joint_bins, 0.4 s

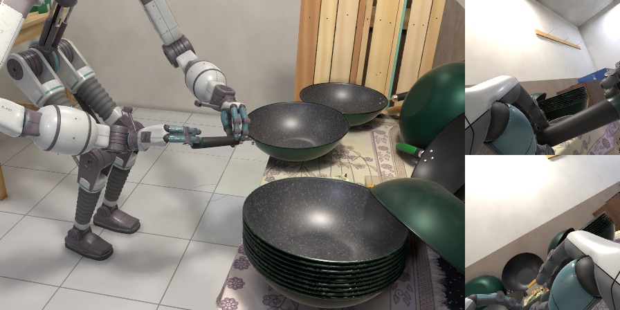R joints 33 53 -61 112 91 57 9, 556 -162 678, 71 68 -17, 68 -61 41, 31, tips 21 31 153, 30 81 154, 6 84 155. L joints 40 29 -42 99 -46 6 87, 657 -56 644, 42 -67 -61, -58 32 -75, 23, tips 21 -34 154, 29 -78 154, 6 -78 154. Torso joints 373. Base. Camera 1251 -1411 1347, -36 81 -46, 91 42 2

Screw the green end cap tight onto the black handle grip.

128 128 128 128 128 128 128 100 128 128 128 128 128 128 128 132 127 128 128 128 128 128 128 128 17 128 130 128 128 129 127 127 128 127 128 128 128 128
